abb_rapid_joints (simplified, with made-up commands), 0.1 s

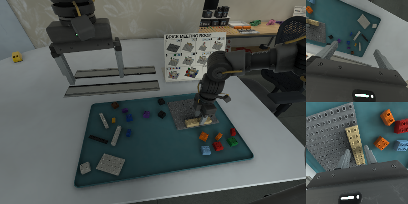R joints 105 46 -121 109 -68 3 64, 489 -346 51, 0 0 -100, -100 5 0, 42. L joints 156 -2 -135 98 -31 60 -165, 455 42 382, 0 0 -100, 0 100 0, 110. Torso joints 932. Base. Camera 130 -21 581, 69 -18 -70, -25 -97 0
T_ROB_R: MoveAbsJ [104.9,45.6,-121.3,108.7,-67.5,3.2,63.9], v10, fine, tool0;
T_ROB_R: g_MoveTo 42.4;
T_ROB_L: MoveAbsJ [156.2,-2.0,-134.9,98.1,-31.3,59.5,-164.7], v10, fine, tool0;
T_ROB_L: g_MoveTo 110.0;
Set_torso [932.1];
Set_base [0.0,0.0,0.0];

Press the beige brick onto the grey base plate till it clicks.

T_ROB_R: MoveAbsJ [105.1,45.7,-120.9,108.8,-68.1,3.6,64.0], v50, fine, tool0;
T_ROB_L: MoveAbsJ [156.1,-2.0,-134.9,98.1,-31.3,59.5,-164.7], v10, fine, tool0;
